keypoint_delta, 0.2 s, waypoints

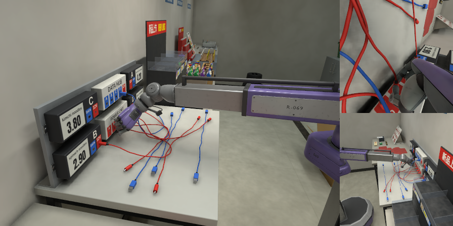R -215 456 892, -72 58 39, -25 31 -92, 0, tips 17 36 104, 19 58 104, 7 33 71, -8 29 65, -17 31 57. Base. Camera 1354, 1 39 92, 100 -2 0

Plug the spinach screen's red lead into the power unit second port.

R497501500502498505499501497t501508496i502492496m500500499r500500498l501500501 B500500500
